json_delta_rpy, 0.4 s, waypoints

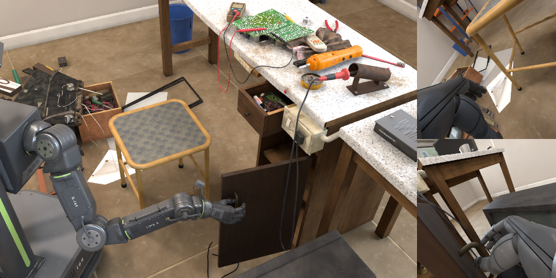R 228 -747 471, 84 -36 -40, -40 -92 0, 22, tips 13 22 105, 18 56 106, 3 57 105, -10 57 102, -23 59 92. L 346 -33 337, 0 0 -100, -100 0 0, 81, tips 13 10 103, 18 -89 104, 3 -90 105, -11 -90 102, -24 -88 86. Camera -716 -930 1627, 71 22 -67, 30 -95 1

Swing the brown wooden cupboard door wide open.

{"right": {"position": {"x": 5.2, "y": 4.3, "z": -0.7}, "grip": 0.27, "thumb": {"thumb_x": 0.1, "thumb_y": 0.2, "thumb_z": 0.0}, "index": {"index_x": 0.0, "index_y": 0.1, "index_z": 0.0}, "middle": {"middle_x": 0.0, "middle_y": 0.1, "middle_z": 0.0}, "ring": {"ring_x": 0.0, "ring_y": -0.2, "ring_z": 0.1}, "little": {"little_x": 0.1, "little_y": 0.2, "little_z": 0.0}}, "left": {"rotation": {"roll": -0.1, "pitch": 0.0, "yaw": 0.0}}}
